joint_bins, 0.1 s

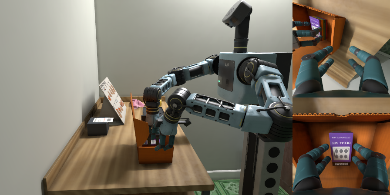R joints 76 -9 -92 55 78 -83 -27, 485 94 62, 0 0 -100, -3 100 0, 57, tips 19 -37 131, 19 37 131, -19 36 131, -19 -36 131. L joints 16 64 -16 113 81 -74 -46, 469 271 127, 27 -41 -87, -21 86 -47, 38, tips 19 27 131, 19 -27 131, -19 -28 131, -19 27 131. Torso joints 754. Base. Camera 547 1083 490, -3 -98 -22, -100 4 -1

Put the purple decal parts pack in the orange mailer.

134 139 132 144 133 125 132 159 128 128 128 128 128 128 128 128 128 128 128 128 141 120 117 127 123 112 129 67 128 128 128 128 129 128 128 129 128 128 127 128 128 128 128 128
